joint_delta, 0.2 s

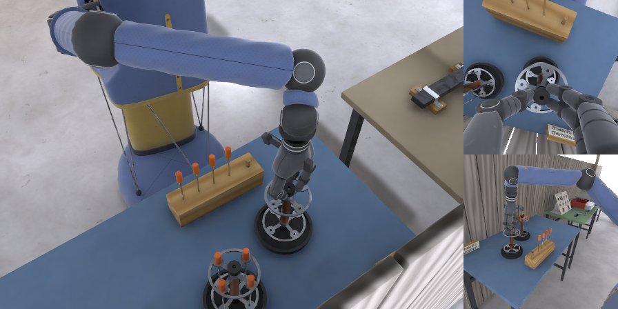R joints 125 -3 -112 66 -84 42 38, 835 155 217, -1 1 -100, -44 90 1, 21, tips 0 -23 176, 15 19 177, -15 21 177. Torso joints 497. Base. Camera 1383 -193 1214, -56 20 -80, 36 93 -1

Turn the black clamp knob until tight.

R493504515499489486738486t500507498i500498499m500495499 B500500500
